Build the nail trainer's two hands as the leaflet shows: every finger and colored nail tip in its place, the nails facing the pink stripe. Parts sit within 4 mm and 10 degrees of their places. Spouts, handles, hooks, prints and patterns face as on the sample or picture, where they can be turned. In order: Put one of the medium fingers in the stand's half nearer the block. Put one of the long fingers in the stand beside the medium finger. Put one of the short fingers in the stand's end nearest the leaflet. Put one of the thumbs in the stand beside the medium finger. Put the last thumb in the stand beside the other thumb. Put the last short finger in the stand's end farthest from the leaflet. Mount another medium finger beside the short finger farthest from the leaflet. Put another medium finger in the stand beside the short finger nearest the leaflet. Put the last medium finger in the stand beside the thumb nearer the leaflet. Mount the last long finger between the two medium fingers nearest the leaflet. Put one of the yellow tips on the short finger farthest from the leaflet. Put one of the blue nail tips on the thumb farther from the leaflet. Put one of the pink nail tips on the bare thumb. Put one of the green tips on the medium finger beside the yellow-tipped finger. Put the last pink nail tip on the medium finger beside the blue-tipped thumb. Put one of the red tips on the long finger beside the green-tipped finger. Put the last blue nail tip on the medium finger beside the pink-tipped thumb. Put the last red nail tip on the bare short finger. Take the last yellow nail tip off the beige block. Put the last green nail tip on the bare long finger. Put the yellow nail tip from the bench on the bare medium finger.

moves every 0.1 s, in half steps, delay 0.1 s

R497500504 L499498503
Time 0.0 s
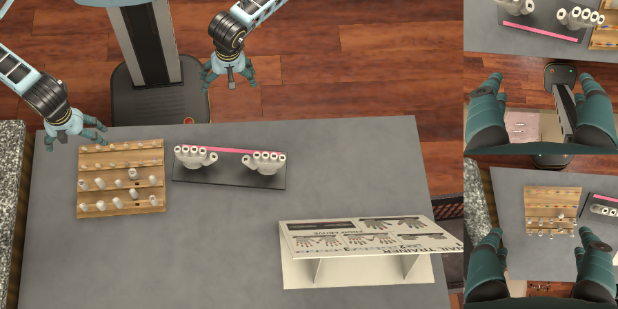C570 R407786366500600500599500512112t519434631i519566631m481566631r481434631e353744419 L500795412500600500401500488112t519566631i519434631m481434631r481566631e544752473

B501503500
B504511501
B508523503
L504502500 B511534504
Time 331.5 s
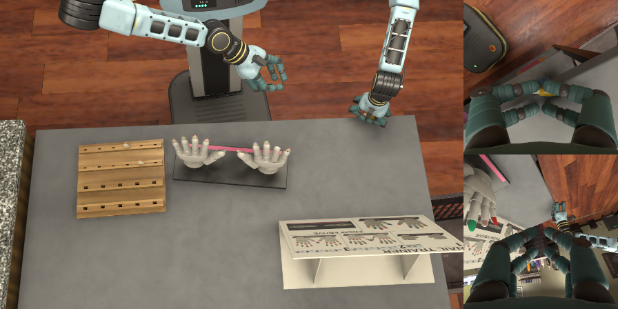C570 R531793409569570485539480590010t519487631i519513631m481512631r481487631e423721416 L608864417500600501588500453001t518509607i519492607m481492606r481508606e617775485

L498500501t500502502i500497503m500498503r500502503
Lm500496503
Li500496503r500504503
hold
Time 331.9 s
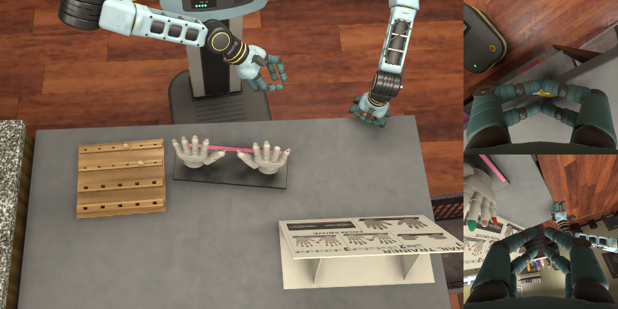C570 R531793409569570485539480590010t519487631i519513631m481512631r481487631e423721416 L608864417500600501588500453003t518510609i519491608m481491608r481508608e617775485

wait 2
L497498499500496500500
L498496496500492500500r500502501
L497496495499488498500
L498496492499486498500r500501501
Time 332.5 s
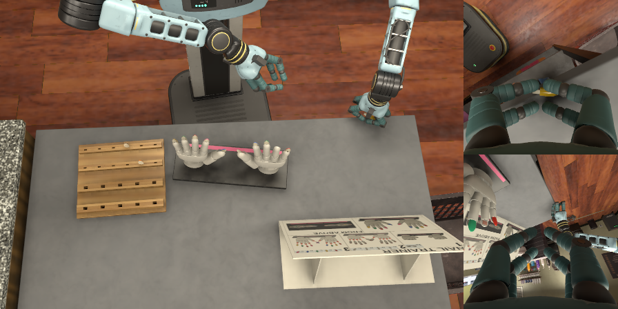C570 R531793409569570485539480590010t519487631i519513631m481512631r481487631e423721416 L608864417500600501589500455004t518510609i519490609m481490609r481510609e617775485

L496498493499486498500
L496498493500488500500r500499500
L497498495500490500500
L497498495500490500500
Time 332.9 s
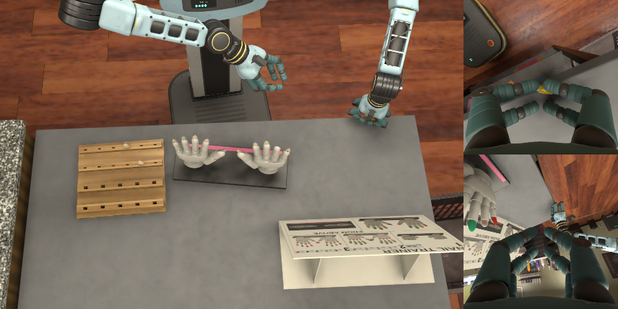C570 R531793409569570485539480590010t519487631i519513631m481512631r481487631e423721416 L608864415500600500592500462004t518510609i519490609m481490609r481510609e616776484

L495498496500486500500
L495498496500482500500
L495498496500474500500
L498498496500468500500
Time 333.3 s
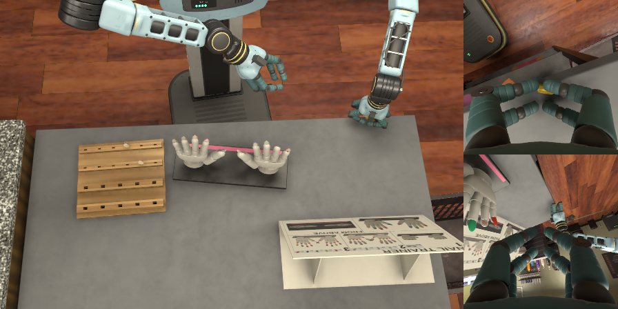C570 R531793409569570485539480590010t519487631i519513631m481512631r481487631e423721416 L608864414500600501595500469004t518510609i519490609m481490609r481510609e616777483

L498498496500462500500e501494493
L500498496499460498500
L500498496499456498500
L500498496499454498500
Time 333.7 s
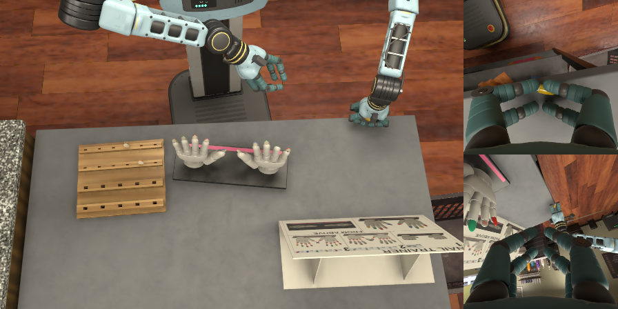C570 R531793409569570485539480590010t519487631i519513631m481512631r481487631e423721416 L608864413500600501599500489004t518510609i519490609m481490609r481510609e616776482

L500500496500452500500
L500498496500456500500
L500498496500462500500
L501498497500470500500
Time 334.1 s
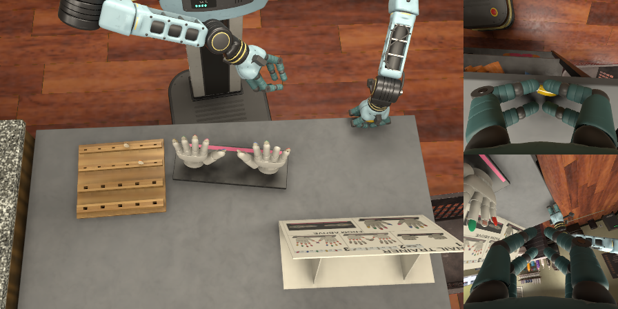C570 R531793409569570485539480590010t519487631i519513631m481512631r481487631e423721416 L608864413500600501599500515004t518510609i519490609m481490609r481510609e616777481

L499498498500480500500
hold
L498498501
hold
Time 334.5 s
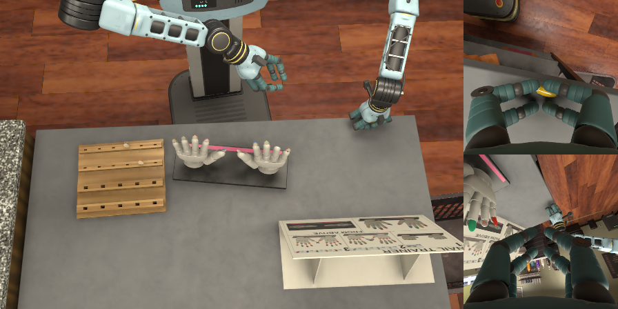C570 R531793409569570485539480590010t519487631i519513631m481512631r481487631e423721416 L608864412500600501597500526004t518510609i519490609m481490609r481510609e616777481

hold
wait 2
L501498502500506500500
L503498501500510500500
L504498498499506498500
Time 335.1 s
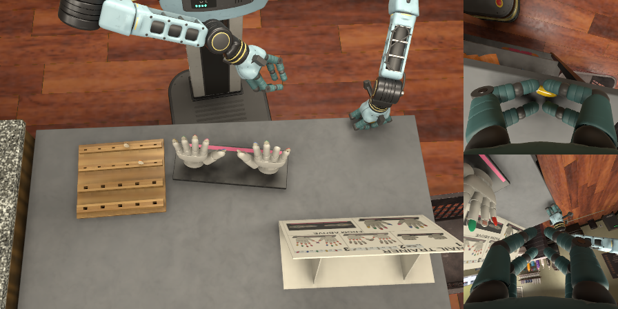C570 R531793409569570485539480590010t519487631i519513631m481512631r481487631e423721416 L609864412500600501597500524004t518510609i519490609m481490609r481510609e616777481

L502498495499496498500
L500498491499486498500
L500498491500478500500
L500498491500468500500
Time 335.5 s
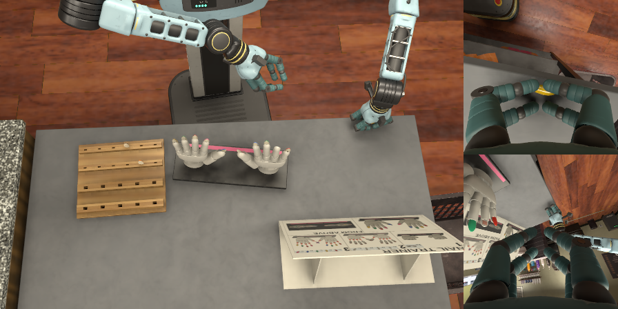C570 R531793409569570485539480590010t519487631i519513631m481512631r481487631e423721416 L609864411501600501596499528004t518510609i519490609m481490609r481510609e616777480

L502498492500460500500
L502500492500454500500
L502500492500452500500
L502498492500450500500
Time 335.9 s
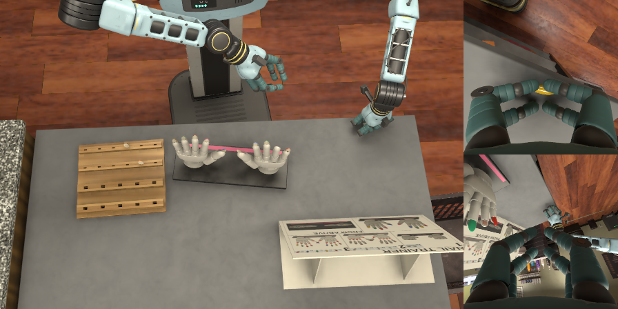C570 R531793409569570485539480590010t519487631i519513631m481512631r481487631e423721416 L610864409500600501587499550004t518510609i519490609m481490609r481510609e616778479

L505498493499450498500
L505498493499450498500
L508498493499450498500
L508498493500450500500
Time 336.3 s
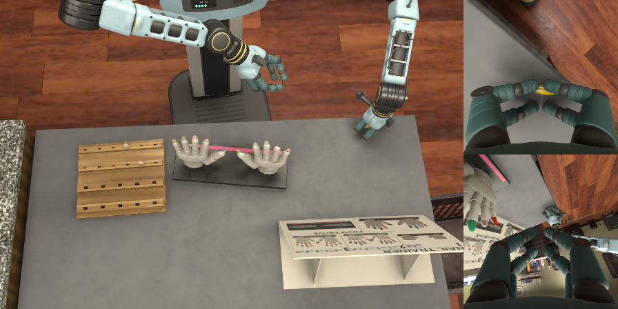C570 R531793409569570485539480590010t519487631i519513631m481512631r481487631e423721416 L611864408500600501569499572004t518510609i519490609m481490609r481510609e615779478

L509498495500450500500
L507498496500450500500
L507498496499450498500
L507498496499450498500
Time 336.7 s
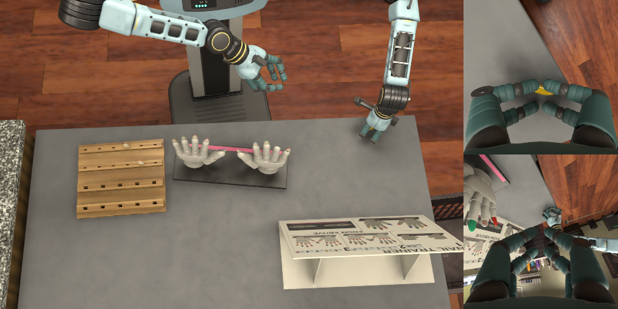C570 R531793409569570485539480590010t519487631i519513631m481512631r481487631e423721416 L612864407500600501547499588004t518510609i519490609m481490609r481510609e615779477

L510498497499452498500
L510498497500452500500
L509498500500452500500
L509498500500452500500
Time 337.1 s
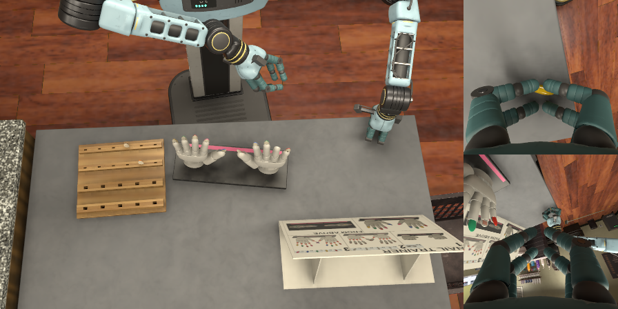C570 R531793409569570485539480590010t519487631i519513631m481512631r481487631e423721416 L614864406500600501521499598004t518510609i519490609m481490609r481510609e615780477

L508498502499454498500
L508498502499458498500
L508498502499460498500
L505498502500468500500
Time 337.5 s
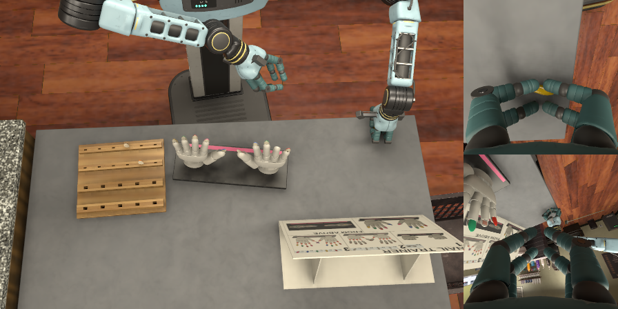C570 R531793409569570485539480590010t519487631i519513631m481512631r481487631e423721416 L616864406500600501496499600004t518510609i519490609m481490609r481510609e615780477

L504498503500474500500
hold
hold
hold
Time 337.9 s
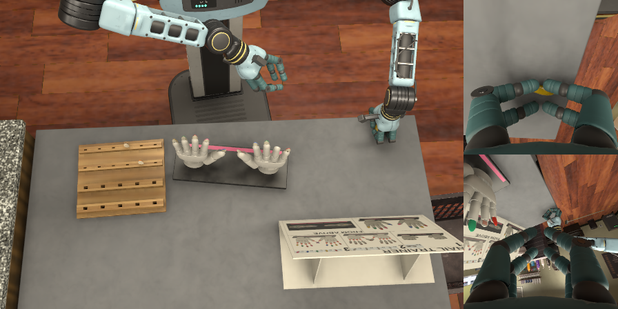C570 R531793409569570485539480590010t519487631i519513631m481512631r481487631e423721416 L616864406500600501485499599004t518510609i519490609m481490609r481510609e615780477

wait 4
L498494501t500512500i500488500m500488500r500512500
L496490502t500517503i500482503m500482503r500518503
L496486502m500484503
L496484502
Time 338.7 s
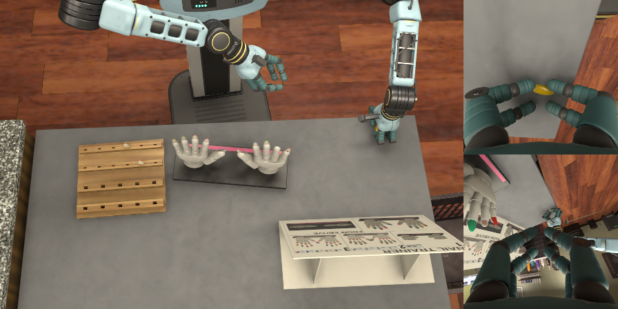C570 R531793409569570485539480590010t519487631i519513631m481512631r481487631e423721416 L616863406500600501485499599027t518523611i519479610m481479610r481521611e615780477

L500486500498506501500
L504488500500512500500t500501500
L507492501500518500500
L510494501500524500500
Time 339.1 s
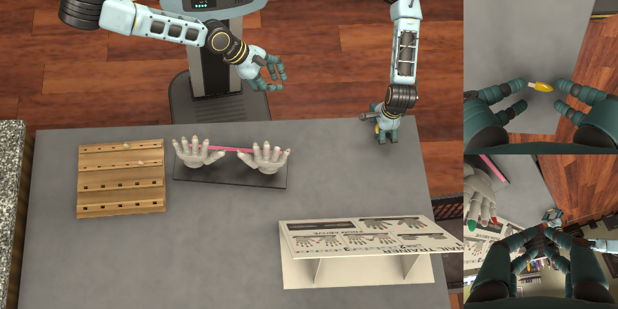C570 R531793409569570485539480590010t519487631i519513631m481512631r481487631e423721416 L617861406500600501489499599039t518527612i519473612m481473612r481528612e615779478

L510496501500526500500
L510498501500528500500
L508498502500524500500
L505498502500522500500
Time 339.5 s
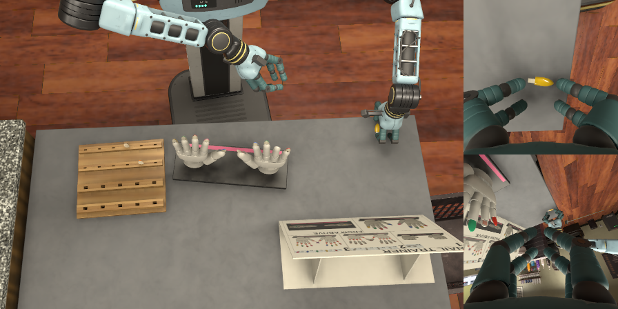C570 R531793409569570485539480590010t519487631i519513631m481512631r481487631e423721416 L619861406500600501503499600039t518527612i519473612m481472612r481528612e615779478

L503500501
hold
L498502501
L497502504
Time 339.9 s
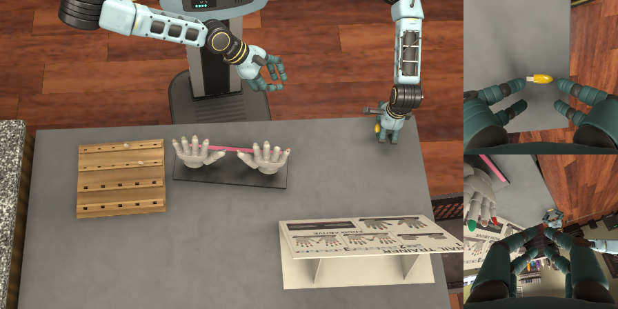C570 R531793409569570485539480590010t519487631i519513631m481512631r481487631e423721416 L620861406500600501511499599039t518527612i519473612m481472612r481528612e615779477

L497504504
L499504503
L498506501
L498506501
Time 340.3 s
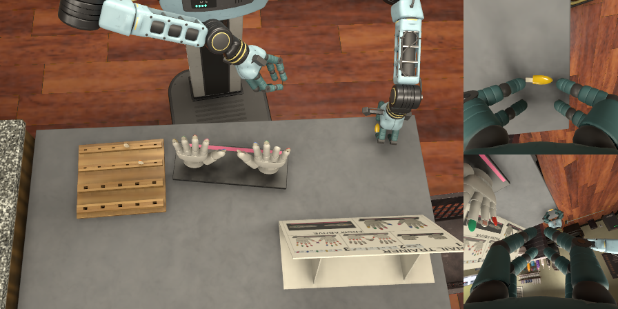C570 R531793409569570485539480590010t519487631i519513631m481512631r481487631e423721416 L620862406500600501511499599039t518527612i519473612m481472612r481528612e615780477

hold
L498502501
hold
hold
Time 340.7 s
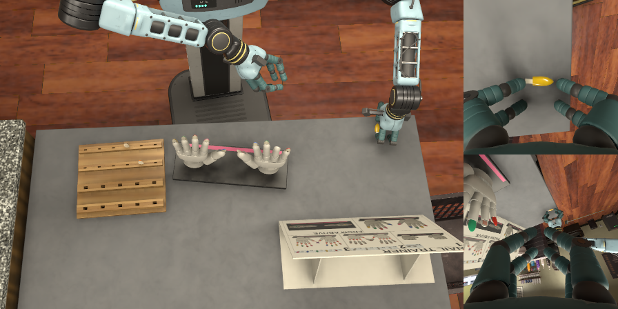C570 R531793409569570485539480590010t519487631i519513631m481512631r481487631e423721416 L620863406500600501511499599039t518527612i519473612m481472612r481528612e615780477

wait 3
L500498500499506498500
L501498502499512498500t500501500e501494497
L502498504
L500498509
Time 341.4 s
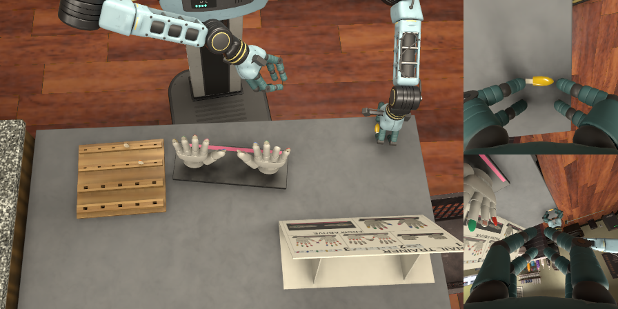C570 R531793409569570485539480590010t519487631i519513631m481512631r481487631e423721416 L620863406501600500514499599039t518528612i519473612m481472612r481528612e615779477

L501498513
L501498518
L502498520
L501498522
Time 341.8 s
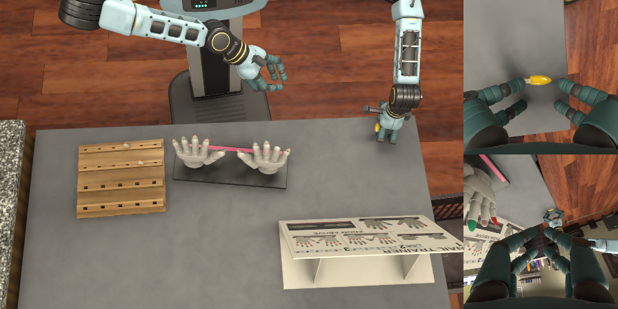C570 R531793409569570485539480590010t519487631i519513631m481512631r481487631e423721416 L620863408501600501516499599039t518528612i519473612m481472612r481528612e616778479

L501498522
L501498522
L501498522
L500498521
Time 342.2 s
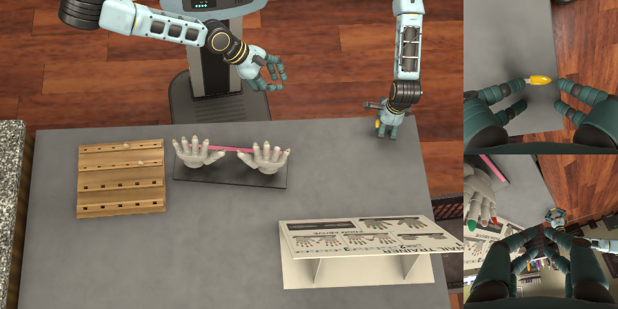C570 R531793409569570485539480590010t519487631i519513631m481512631r481487631e423721416 L621863411501600500516499599039t518528612i519473612m481472612r481528612e616777482

L501498518
L501498513
hold
hold
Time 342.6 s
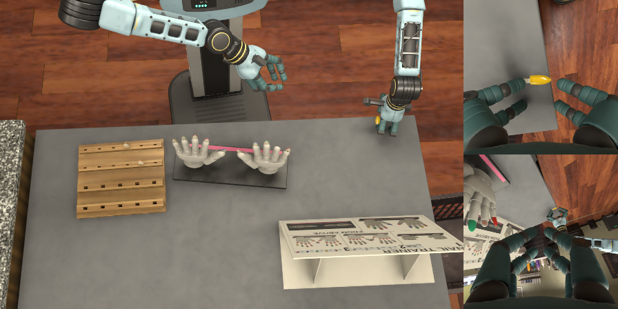C570 R531793409569570485539480590010t519487631i519513631m481512631r481487631e423721416 L621863414501600500516499599039t518528612i519473612m481472612r481528612e616776483

hold
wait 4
L497498504
L498498505
L499498507
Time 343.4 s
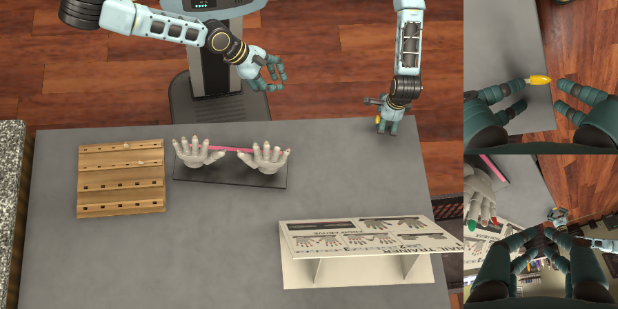C570 R531793409569570485539480590010t519487631i519513631m481512631r481487631e423721416 L621863414501600501516499599039t518528612i519473612m481472612r481528612e616776483

L500498509
L499498510
L500498512
L499498510
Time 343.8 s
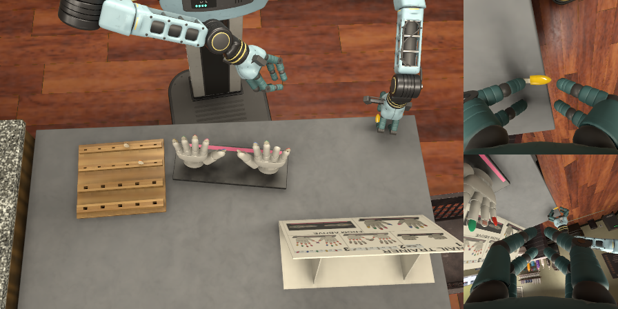C570 R531793409569570485539480590010t519487631i519513631m481512631r481487631e423721416 L622863415501600500516499599039t518528612i519473612m481472612r481528612e617775484

L499498510
hold
L498498505
hold
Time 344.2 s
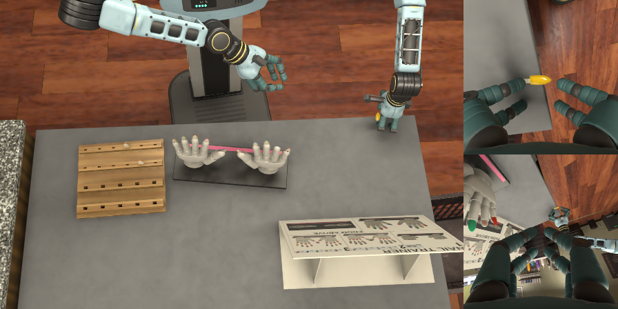C570 R531793409569570485539480590010t519487631i519513631m481512631r481487631e423721416 L622863416501600501516499599039t518528612i519473612m481472612r481528612e617775485

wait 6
L497498504
hold
L498498505
hold
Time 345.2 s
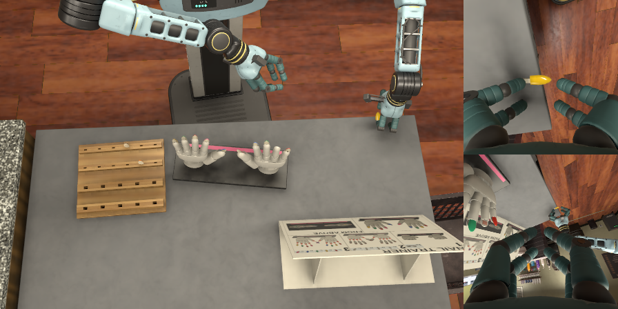C570 R531793409569570485539480590010t519487631i519513631m481512631r481487631e423721416 L622863417501600501516499599039t518528612i519473612m481472612r481528612e617774486

hold
hold
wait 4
L498496501
L497492499
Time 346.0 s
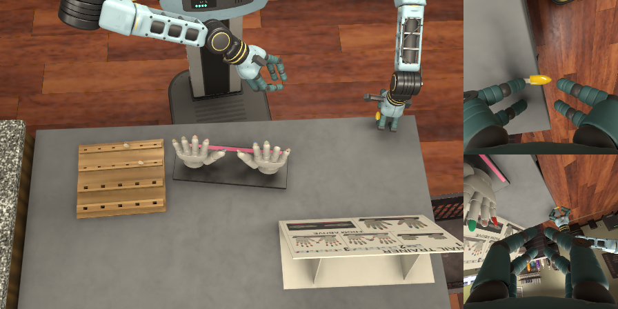C570 R531793409569570485539480590010t519487631i519513631m481512631r481487631e423721416 L622863417501600501516499599039t518528612i519473612m481472612r481528612e617774486

L497490499
L497484499
L497478499
L498468501
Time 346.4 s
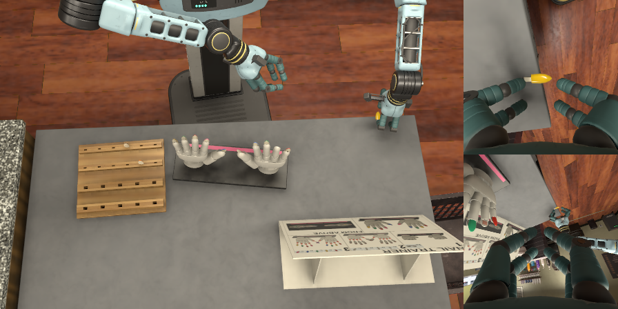C570 R531793409569570485539480590010t519487631i519513631m481512631r481487631e423721416 L622861417501600501516499599039t518528612i519473612m481472612r481528612e617774486

L496460502
L497458504
L498460505
L497472504
